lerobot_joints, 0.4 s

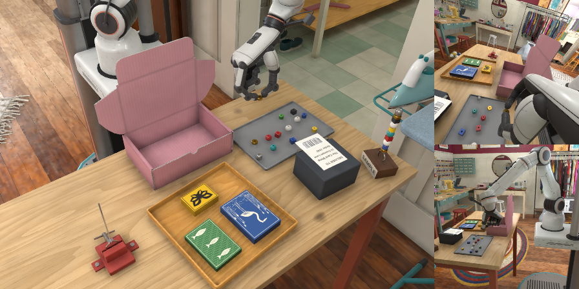R joints -44 21 106 -63 95 139, 508 207 108, 33 -6 -94, -21 -98 -1, 2, tips 24 48 155, 26 81 157, 9 61 94, -14 58 84, -30 58 76. Torso joints 480. Base. Camera 1176 -416 782, -59 42 -68, 58 81 0
{"j1.pos": -43.8, "j2.pos": 21.1, "j3.pos": 106.2, "j4.pos": -62.9, "j5.pos": 94.7, "j6.pos": 139.3, "grip.pos": 1, "thumb_x.pos": 23.9, "thumb_y.pos": 47.9, "thumb_z.pos": 154.6, "index_x.pos": 25.7, "index_y.pos": 80.6, "index_z.pos": 156.8, "middle_x.pos": 9.2, "middle_y.pos": 61.3, "middle_z.pos": 94.1, "ring_x.pos": -13.5, "ring_y.pos": 57.6, "ring_z.pos": 84.1, "little_x.pos": -30.3, "little_y.pos": 57.8, "little_z.pos": 76.0, "t1.pos": 479.6, "forward.pos": 0.0, "left.pos": 0.0, "turn_left.pos": 0.0}

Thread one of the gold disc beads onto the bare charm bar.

{"j1.pos": -39.2, "j2.pos": 12.2, "j3.pos": 105.5, "j4.pos": -67.8, "j5.pos": 102.7, "j6.pos": 127.3, "grip.pos": 0, "thumb_x.pos": 24.4, "thumb_y.pos": 52.0, "thumb_z.pos": 153.0, "index_x.pos": 26.1, "index_y.pos": 76.5, "index_z.pos": 154.9, "middle_x.pos": 9.2, "middle_y.pos": 63.3, "middle_z.pos": 92.4, "ring_x.pos": -14.1, "ring_y.pos": 58.7, "ring_z.pos": 82.9, "little_x.pos": -30.0, "little_y.pos": 57.8, "little_z.pos": 75.5, "t1.pos": 479.5, "forward.pos": -0.1, "left.pos": 0.0, "turn_left.pos": 0.0}
